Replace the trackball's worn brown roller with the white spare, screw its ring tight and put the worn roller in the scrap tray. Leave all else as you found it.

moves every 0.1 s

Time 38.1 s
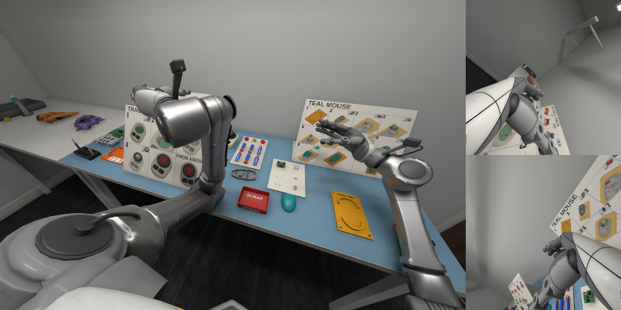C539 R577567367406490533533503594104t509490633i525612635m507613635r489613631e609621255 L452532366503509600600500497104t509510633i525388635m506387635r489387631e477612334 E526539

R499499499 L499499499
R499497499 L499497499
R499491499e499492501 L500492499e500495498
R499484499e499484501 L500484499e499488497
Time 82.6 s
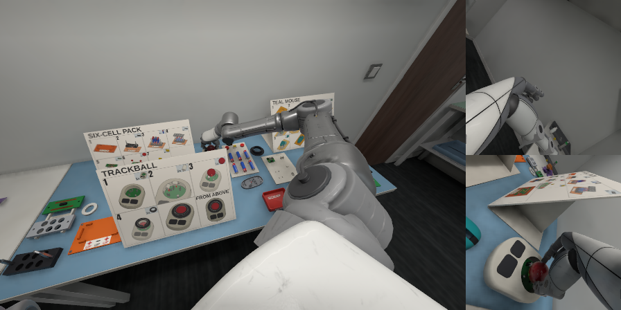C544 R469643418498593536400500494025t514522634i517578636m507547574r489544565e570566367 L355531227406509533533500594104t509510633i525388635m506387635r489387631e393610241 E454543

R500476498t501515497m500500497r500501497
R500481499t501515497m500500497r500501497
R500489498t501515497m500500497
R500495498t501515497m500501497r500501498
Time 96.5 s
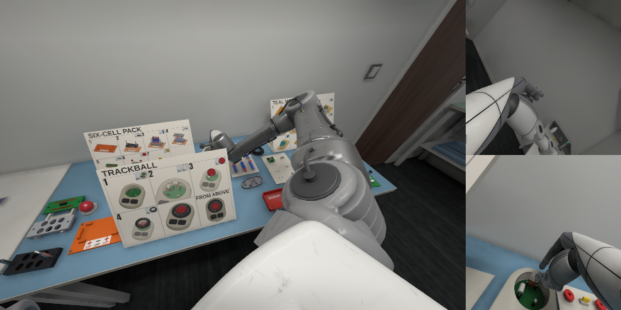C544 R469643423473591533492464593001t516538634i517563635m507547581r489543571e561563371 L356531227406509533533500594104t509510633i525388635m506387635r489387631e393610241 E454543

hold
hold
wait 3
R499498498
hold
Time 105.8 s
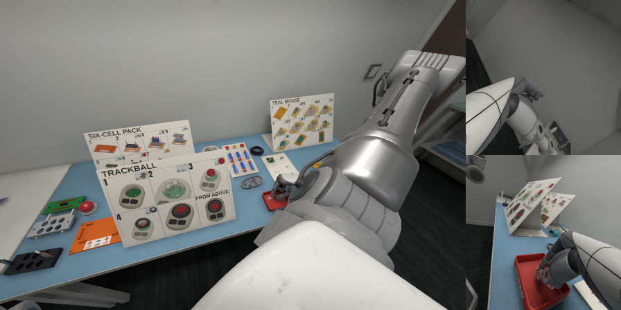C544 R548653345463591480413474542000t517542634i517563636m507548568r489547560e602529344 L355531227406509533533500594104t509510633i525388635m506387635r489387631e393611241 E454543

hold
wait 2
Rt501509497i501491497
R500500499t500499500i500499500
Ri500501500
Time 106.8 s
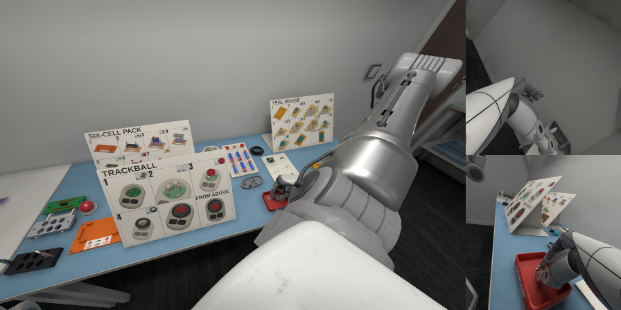C544 R548654345463591481413474542001t517540634i517566636m507548568r489547560e602530344 L355531227406509533533500594104t509510633i525388635m506387635r489387631e393611241 E454543

R500498499t498490500i499506500m500500502r500498505
R500495499t498489500i499504500m500499508r500497507
R501491499t498491500i500500499m500499505r500497507
R501486499t499497500i500498500m500497505r500499506
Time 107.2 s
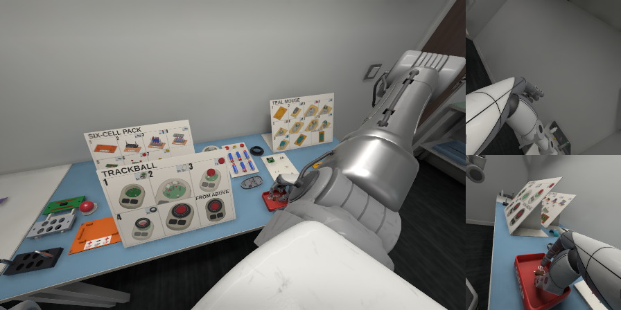C544 R548652345463591481413474542013t515530634i516571635m507547574r489544567e603528343 L355531227406509533533500594104t509510633i525388635m506387635r489387631e393611241 E454543

R504481498500500499500t500502500i500498500m499498504
R513473498499503498500
R524468497498505497500t500503500r500500501e503465478
R536471498497508495500i500499500m500501502
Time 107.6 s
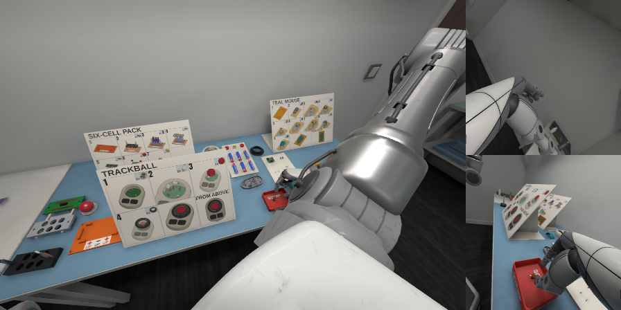C544 R554642345465592481414477546009t515532634i516570636m507545577r489543571e603517337 L355531227406509533533500594104t509510633i525388635m506387635r489387631e393611241 E454543

R545477498496510494500
R552485500495512493500
R554491502496512493500m500501501
R555495504497511493500m500501501
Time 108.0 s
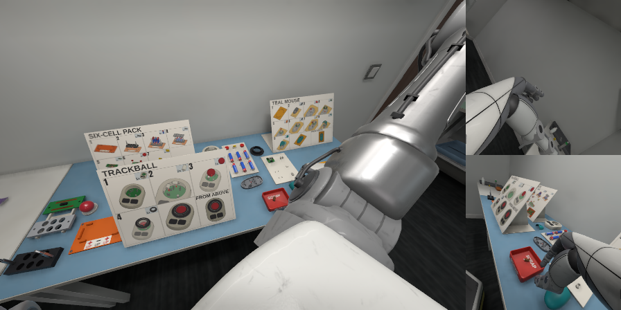C544 R574635345471594481421488560009t516532634i516569636m507546579r489543571e602507331 L355531227406509533533500594104t509510633i525388635m506387635r489387631e393611241 E454543

R555498505498511494500m500501501
R554500509498510495500m500501501
R553502513499509496500
R551504518500508497500
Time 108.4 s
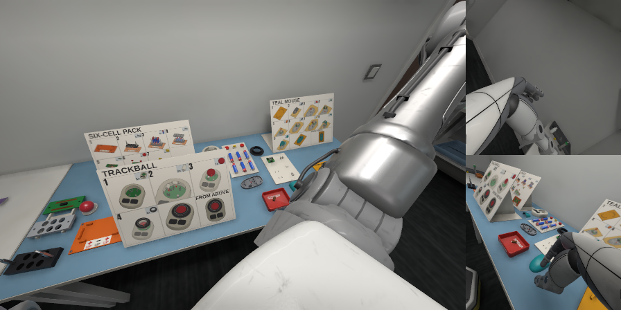C544 R594635349474595481428494570009t516532634i516569636m507547580r489543571e602509333 L355531227406509533533500594104t509510633i525388635m506387635r489387631e393611241 E454543

R550504521501508498500
R550505523503508499500
R549504524504508500500
R549504524505510500500
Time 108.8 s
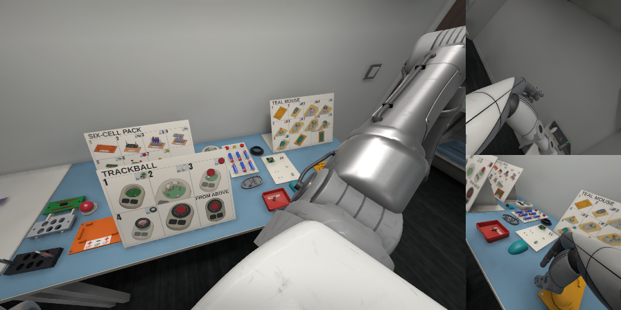C544 R617637359474596487438494578009t516532634i516569636m507547580r489543571e604519338 L355531227406509533534500594104t509510633i525388635m506387635r489387631e393611241 E454543

R550503521505511500500
R551501517506514499500
R552499513506516499500
R554498508507518499500e508533501
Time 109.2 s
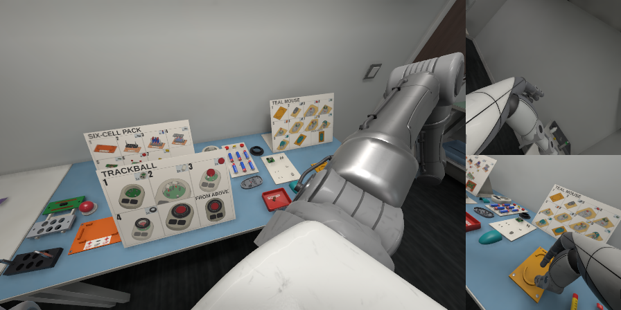C544 R638637368472596498454488588009t516532634i516569636m507547580r489543571e606533341 L355531227406509533534500594104t509510633i525388635m506387635r489387631e393611241 E454543

R554498505507519499500e511532496
R553497502507520499500e513529492
R549498500506520500500
R542500498505518500500
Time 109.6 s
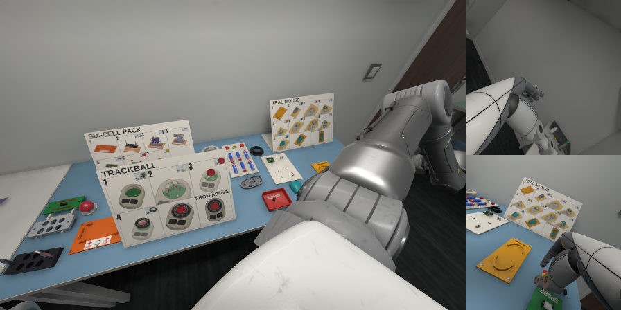C544 R659636370473595513478481596009t516532634i516569636m507547580r489543571e611545339 L355531227406509533533500594104t509510633i525388635m506387635r489387631e393611241 E454543

R534502498504515500500
R523504498504510499500
R514506498503507499500
R506505498
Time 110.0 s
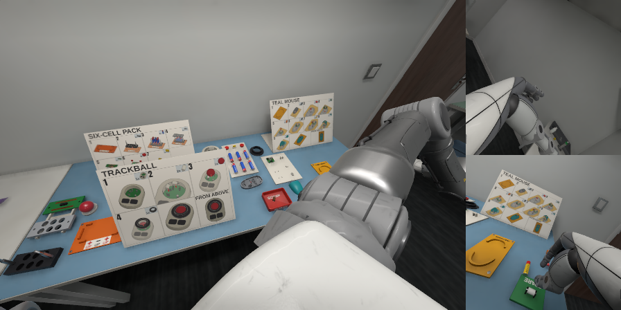C544 R670638370475594521493476597009t516532634i516569636m507547580r489543571e614553336 L355531227406509533533500594104t509510633i525388635m506387635r489387631e393611241 E454543

hold
hold
R500499499500500500500
hold
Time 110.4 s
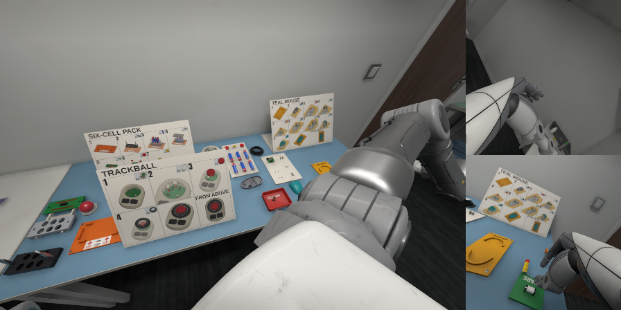C544 R670638370476595522494476597009t516532634i516569636m507547580r489543571e614553336 L355531227406509533533500594104t509510633i525388635m506387635r489387631e393611241 E454543

hold
R500504495
R500510491
R500516491
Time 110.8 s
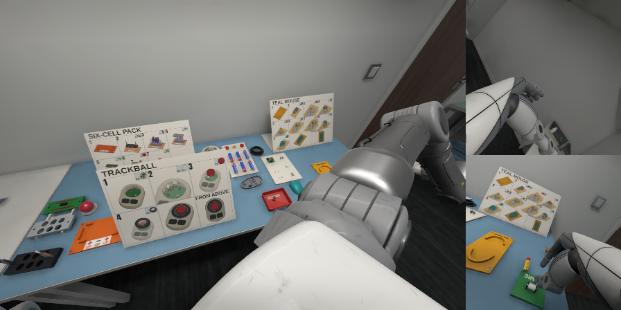C544 R670640369476595522494476597009t516532634i516569636m507547580r489543571e614555335 L355531227406509533533500594104t509510633i525388635m506387635r489387631e393611241 E454543

R500519494
R500520497
R500519498
R500515499
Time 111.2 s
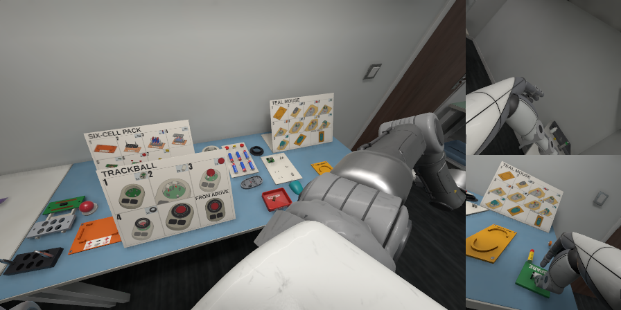C544 R670649368475594522494476597009t516532634i516569636m507547580r489543571e616561333 L355531227406509533533500594104t509510633i525388635m506387635r489387631e393611241 E454543

R500512499
R500506499501500500500
hold
hold
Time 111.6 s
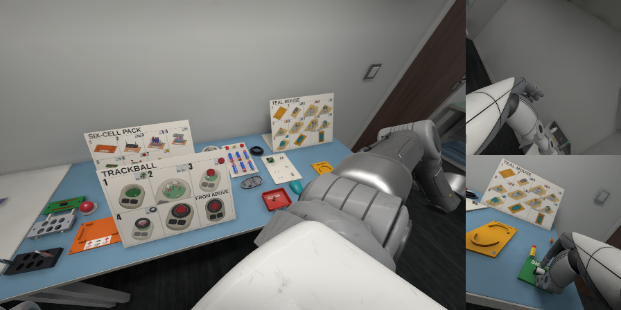C544 R670652368475594522494476597009t516532634i516569636m507547580r489543571e616565332 L355531227406509533533500594104t509510633i525388635m506387635r489387631e393611241 E454543

R500499499500500500500t500501500i500498500
Rt501504500i501495500
Ri501494500
Rt501504500i501494500
Rt500504500i500494500
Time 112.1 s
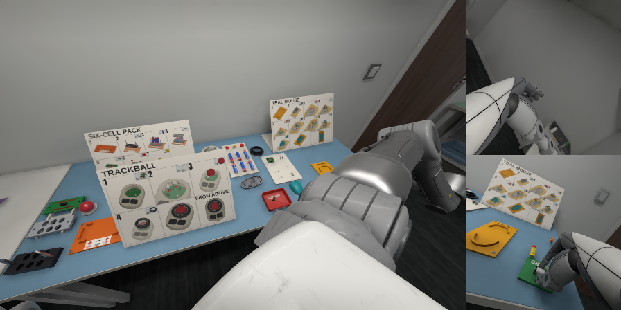C544 R670652368475594522494476597003t516536634i517564636m507547580r489543571e616565332 L355531227406509533533500594104t509510633i525388635m506387635r489387631e393611241 E454543

Ri500499499
Rt500499500i500497499
Rt500506498i501491497m500500499r500500499
Rt501512496i503484495m500500496r500500497
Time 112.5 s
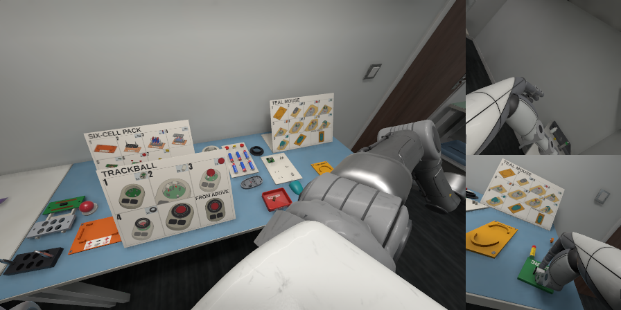C544 R670652368475594522494476597001t516537634i517562636m507547580r489543571e616565332 L355531227406509533533500594104t509510633i525388635m506387635r489387631e393611241 E454543

Rt501517494i503482493
Rt501516494m500500497r500500497
R500497498t502516494m500500497r500500497
R500495498t501516495m500500497r500500497
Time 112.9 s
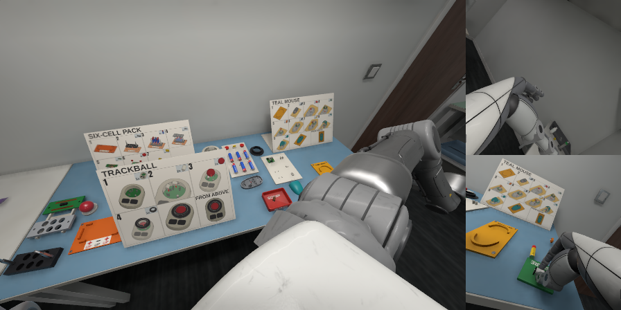C544 R670652368475594522494476597000t517538634i517560635m507547576r489543567e616565332 L355531227406509533533500594104t509510633i525388635m506387635r489387631e393611241 E454543

R500491499t501516495m500500497r500500497
R499489499t501516495m500500497r500501497
R499488499t501516494m500500497r500501497
R500487499t501516494m500500497e497494504
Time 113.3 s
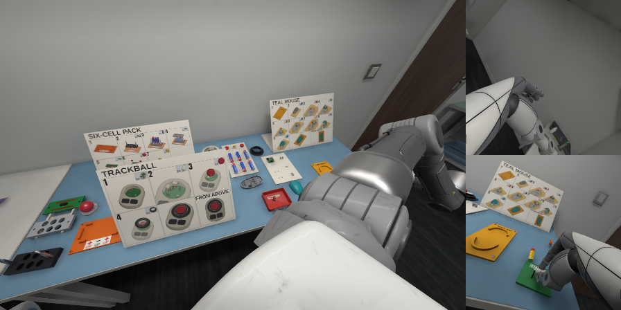C544 R670648368475594522494476597000t517538634i517560635m507548572r489544563e616561333 L355531227406509533533500594104t509510633i525388635m506387635r489387631e393611241 E454543

R500488499t502516494m500500497r500501498
R499490499t501516495m500501497
Rt501516495r500501499
Rt501516495r499502499
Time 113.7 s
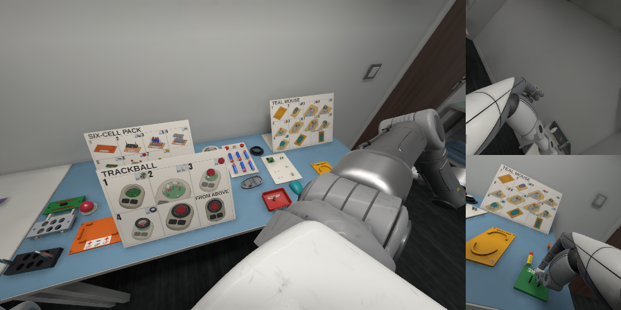C544 R670645368475594522494476597000t517538634i517560635m507549568r489545561e615559334 L355531227406509533533500594104t509510633i525388635m506387635r489387631e393611241 E454543

Rt502516494
Rt502516494
R500497499t502516494
R497491499t502516495
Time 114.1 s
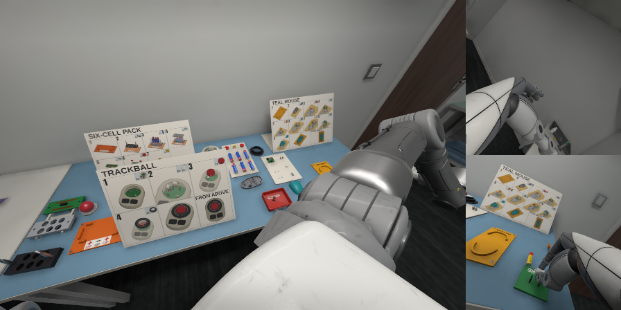C544 R670645368475594522494476597000t517538634i517560635m507549568r488547560e615559334 L355531227406509533533500594104t509510633i525388635m506387635r489387631e393611241 E454543

R492484499499499500500t502516495
R478480499497497500500t502516495
R465478501496495500500t502516494
R453480503495493500500t502516494
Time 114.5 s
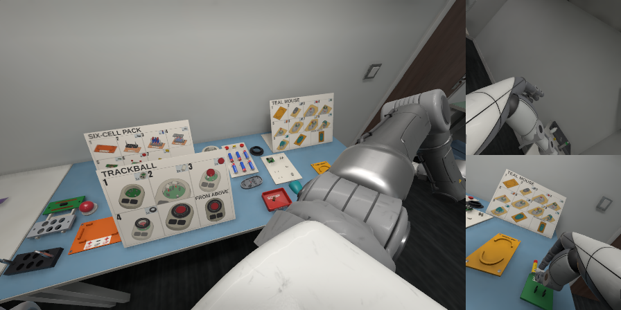C544 R662638368475595518491479597000t517538634i517560635m507549568r488547560e611546338 L355531227406509533533500594104t509510633i525388635m506387635r489387631e393611241 E454543

R448485504494492500500t502516494
R445489505493492500500t502516495
R444491507493492500500t502516495
R443493508493492501500t502516495
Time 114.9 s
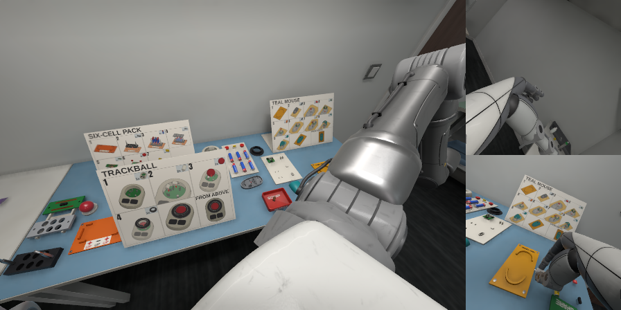C544 R640633370475597508480487597000t517538634i517560635m507549568r488547560e604524340 L355531227406509533533500594104t509510633i525388635m506387635r489387631e393611241 E454543

R444494509493492501500t502516494
R444495511493492501500t502516494
R444496512493492500500t502516494
R444497514494492500500t502516495
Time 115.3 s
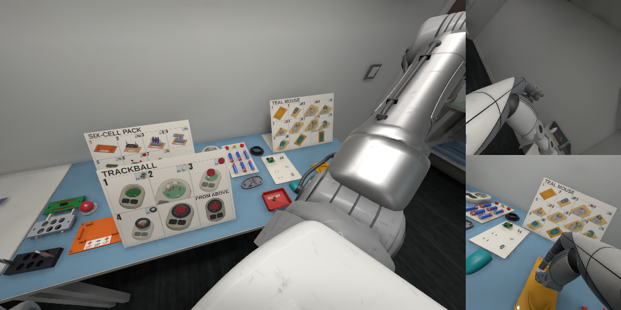C544 R618632374475597496470497595000t517538634i517560635m507549568r488547560e600511337 L355531227406509533533500594104t509510633i525388635m506387635r489387631e393611241 E454543

R445497516494492501500t502516495
R447497519494493501500t502516495
R447497521494493500500t502516494
R448497523495494500500t502516494
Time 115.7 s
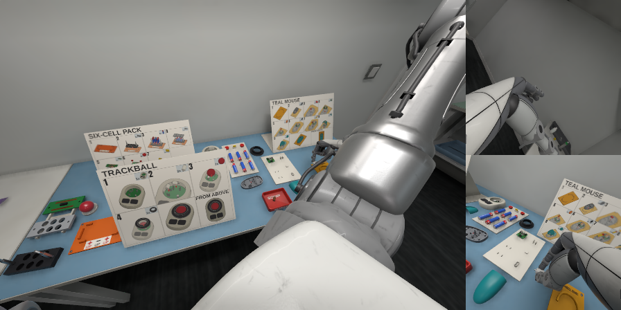C544 R595632381476596485461505592000t517538634i517560635m507549568r488547560e597505335 L355531227406509533533500594104t509510633i525388635m506387635r489387631e393611241 E454543

R449498524496495500500t502516494
R451498526496496500500t502516495
R451498527497496500500t502516495
R452499528498497500500t502516495
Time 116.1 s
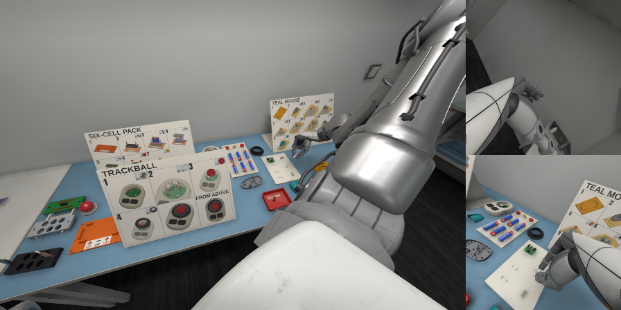C544 R575631392478595477455511588000t517538634i517560635m507549568r488547560e597507337 L355531227406509533533500594104t509510633i525388635m506387635r489387631e393611241 E454543

R451499528499498500500t502516494
R451499528t502516494
R452499527t502516494
R452500526502502501500t502516495
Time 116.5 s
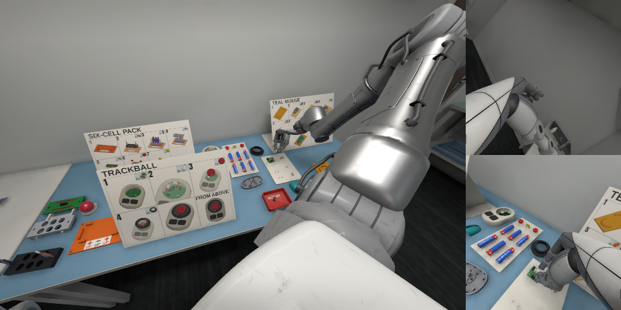C544 R555632404478594475453513587000t517538634i517560635m507549568r488547560e597515342 L355531227406509533533500594104t509510633i525388635m506387635r489387631e393611241 E454543

R453501524503503502500t502516495
R460500518503503502500t502516495
R470500512504503502500t502516494
R476499509503503502500t502516494e504524505
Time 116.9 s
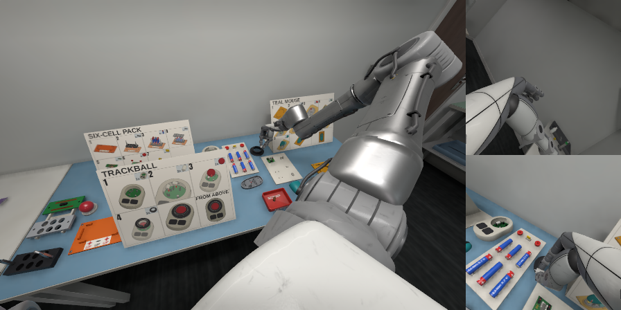C544 R538633412476595479456509590000t517538634i517560635m507549568r488547560e599524345 L355531227406509533533500594104t509510633i525388635m506387635r489387631e393611240 E454543

R477500508503503501500t502516494e502524507 Le500500501
R476501507503504501500t502516495e498523509
R472501507503504501500t502516495e492518513
R471502505503504502500t502516495e488514515
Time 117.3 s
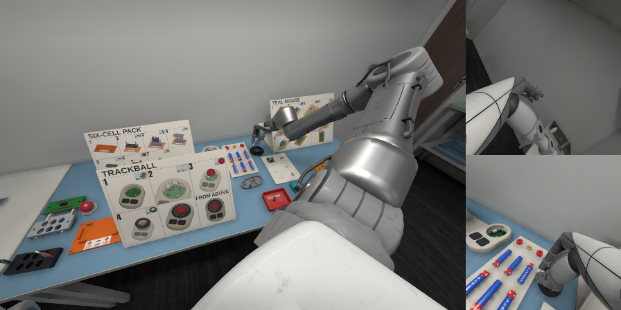C544 R529633416473595484461504592000t517538634i517560635m507549568r488547560e599531348 L355531227406509533533500594104t509510633i525388635m506387635r489387631e393611241 E454543

R466501506505505502500t502516494e483512518
R457505505506507504500t502516494e478513521
R447504508508509505500t502516494e477519522
R445504507508510506500t502516495e476525522
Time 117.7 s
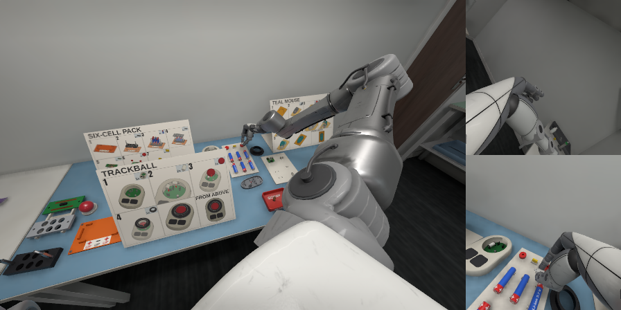C544 R511634420467594496470494595000t517538634i517560635m507549568r488547560e591536355 L355531227406509533533500594104t509510633i525388635m506387635r489387631e393611241 E454543

R446506504508511506500t502516495e475528521
R446505503510512508500t502516495e472532521
R446507502510512508500t502516494e469535521
R448509500509511508500t502516494
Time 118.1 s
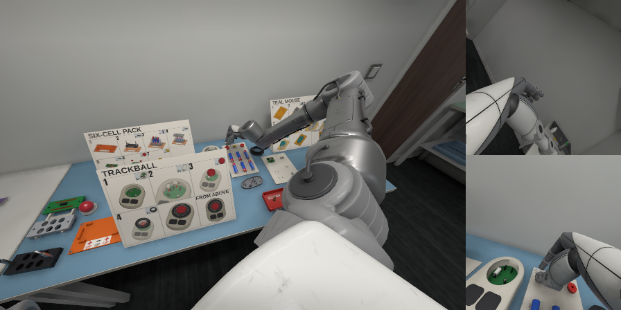C544 R489637423459590512486480597000t517538634i517560635m507549568r488547560e581548363 L355531227406509533533500594104t509510633i525388635m506387635r489387631e393611241 E454543

R450510499508511508500t502516494
R459511499507509508500
R467510498505507506500
R479509498504505504500
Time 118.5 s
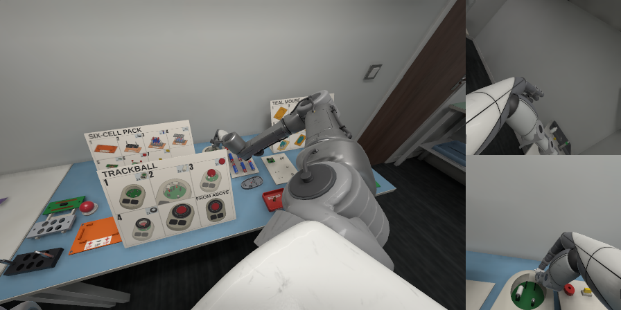C544 R472642423452584526500471596000t517538634i517560635m507549568r488547560e569562368 L355531227406509533533500594104t509510633i525388635m506387635r489387631e394611240 E454543

R486507497
R494504498
hold
hold
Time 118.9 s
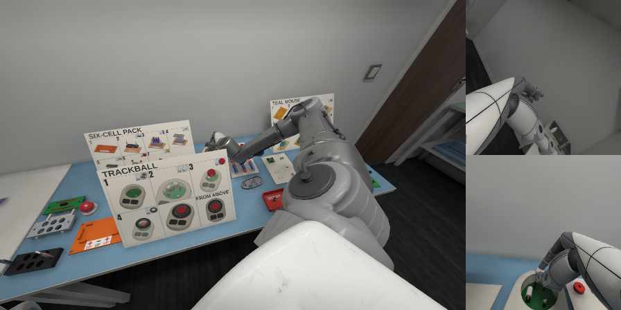C544 R468644423451583528503469595000t517538634i517560635m507549568r488547560e566567369 L356531227406509533533500594104t509510633i525388635m506387635r489387631e394611240 E454543

R500503498
R500507498
R500508499501501500500
R501507499e499513498
